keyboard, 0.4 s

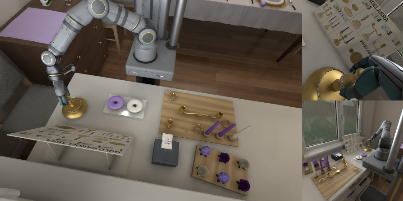R -406 708 424, -1 100 0, 12 0 -99, 43, tips 13 12 104, 17 67 105, 4 67 105. Base. Camera 1597, 4 86 52, 100 -5 0

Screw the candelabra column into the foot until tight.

> w1 q25 x1
